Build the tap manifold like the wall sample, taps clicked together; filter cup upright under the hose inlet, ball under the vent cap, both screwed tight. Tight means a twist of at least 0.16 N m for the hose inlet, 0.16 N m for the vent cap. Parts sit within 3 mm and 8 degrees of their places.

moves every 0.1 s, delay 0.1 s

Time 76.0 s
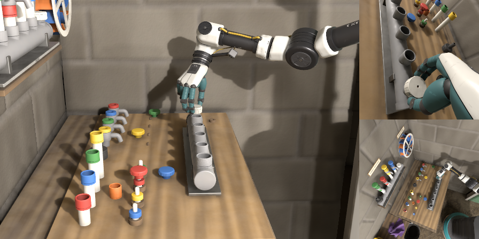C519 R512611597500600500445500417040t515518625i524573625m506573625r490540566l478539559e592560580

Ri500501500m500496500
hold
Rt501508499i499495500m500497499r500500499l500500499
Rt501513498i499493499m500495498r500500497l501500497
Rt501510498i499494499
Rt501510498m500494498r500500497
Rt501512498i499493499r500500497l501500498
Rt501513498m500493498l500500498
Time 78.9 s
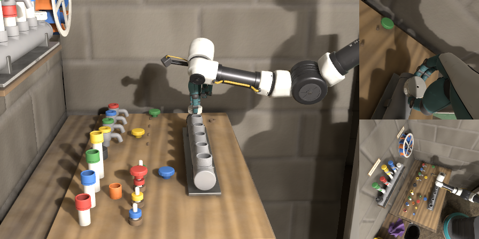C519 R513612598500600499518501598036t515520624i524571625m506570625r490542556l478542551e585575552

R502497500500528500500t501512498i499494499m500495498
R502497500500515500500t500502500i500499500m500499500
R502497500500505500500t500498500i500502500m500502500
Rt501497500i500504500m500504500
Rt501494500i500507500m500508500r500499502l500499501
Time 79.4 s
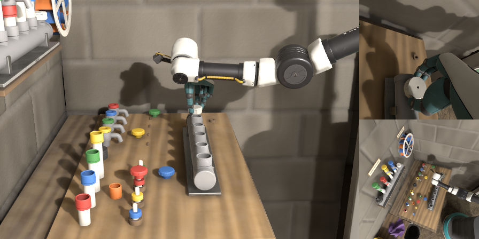C519 R513611598500600500548500588039t514518624i524572625m506571625r490543556l478542551e578566549

R501498499r501497503l500500503
Rt500497500m500505500r500498506l501498505
Rt500501500r500499504l501499503
Rt500501500l501498504
Rr500501504
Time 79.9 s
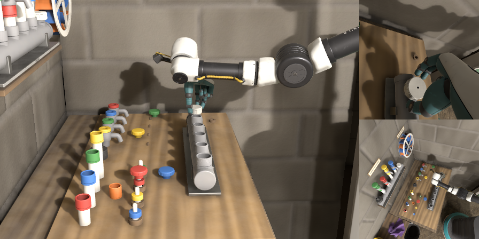C519 R513611598500600500548500588051t515513624i524579625m506580625r490540561l478540556e577566549

R502498499500495500500l501499503
R502498499500482500500l500500502
R502498499500471500500r500500502
R502499500500464500500
R501498500500457501500r500499501
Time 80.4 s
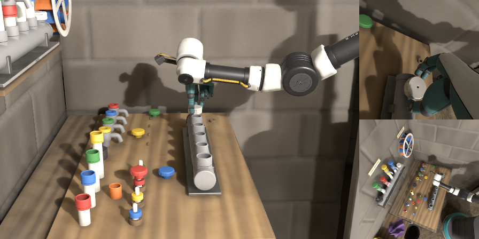C519 R513612598500600500527500596051t515513624i524579625m506580625r490541565l478539559e584574551

R501498500500450501500
R501498499500447500500
R501497499500447500500
R500497499500447501500
R500498499499447501500
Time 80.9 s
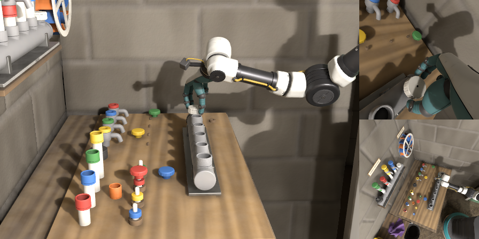C519 R513612598501600500444500583051t515513624i524579625m506580625r490540566l478539559e604584569

R501498498499447500500
R501497499499448500500
R500497499499453501500
R500497500499458501500
R500498500499460501500
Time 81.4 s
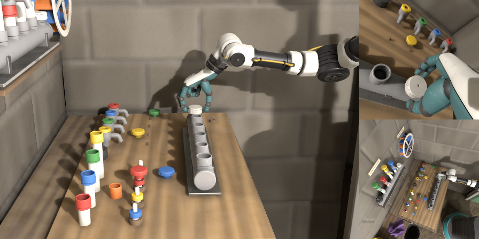C519 R513612597501600501400501506051t515513624i524579625m506580625r490540566l478539559e617572590

R500497501499461500500
R500497500499461500500
R501497499500463500500
R501498498500467501500
R501498499500470500500
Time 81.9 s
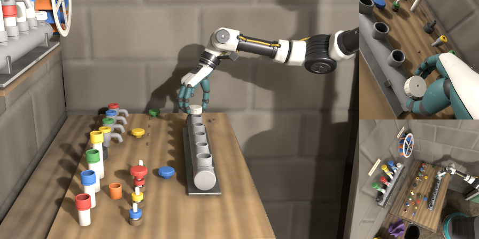C519 R513611598500600500423500437051t515513624i524579625m506580625r490540566l478539559e603565586

R502498499500473500500
R502497497500483500500
hold
R503498499
Rt500505500i500495500m500495500
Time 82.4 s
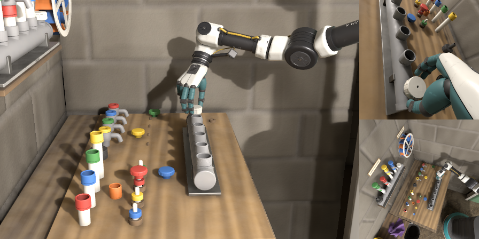C519 R512611597500600499445499416051t515513624i524579625m506580625r490540566l478539559e592560580

hold
Rt500505500i500495500m500495500
Rt500504500i500495500m500495500
Rt500504500i500495500m500495500
Rt500499500i499500500m500495500
Rt500504500i499498500m500499500
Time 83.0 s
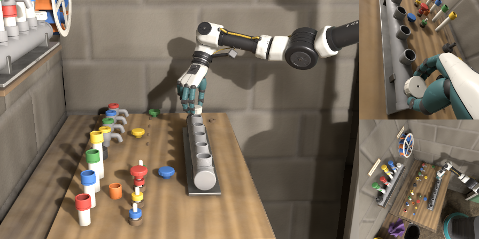C519 R512612597500600500445500417039t515518625i524573625m506572626r490540566l478539559e592560580

Rt501513498i499495499m500496498r500501498l501501498
Rt501519496i499491498m500493497r500500497
Rr500500497l501500497
Rt502518496i499490498m500491498r500500497l500500498
Rr500500497l500500498
Rt502518496r500500497l500500498
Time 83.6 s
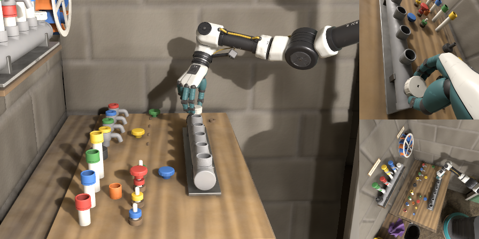C519 R512612598500600500445500417036t515520624i524572625m507572625r490540562l479540556e592560580

Rt502519496i499489498m499491497r500500497l501501498
Rm499490497l501501498
R502497499500504500500t502524494i498487497m499488496r500501497l500501498
R502497500501514500500t503527493i498486497m500487496l500500498
R502498500501524500500t503528492l500501498
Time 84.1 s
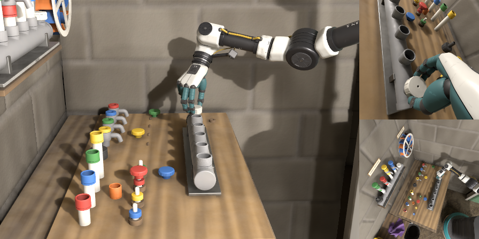C519 R512612597501600500441500419036t515520624i524571625m506571625r490541558l479541553e592561580

R503498500500529501500r500501499
R502498499500528501500l500501499
R502498499500523500500
R501498499500519500500t503526492i498485496r499501499
R501498499500517500500
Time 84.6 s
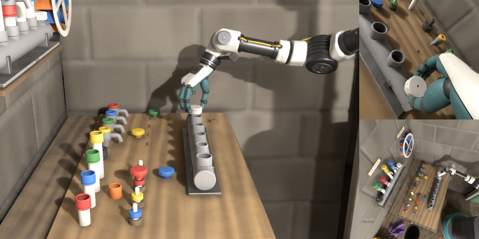C519 R512612598500600500411500454035t514521624i524572626m506572625r490542557l478542551e610567590

R501498499500517500500
R501498499500517500500
R501497500500517500500
R501497500500517500500t507527493m499486495
R501497500501515500500
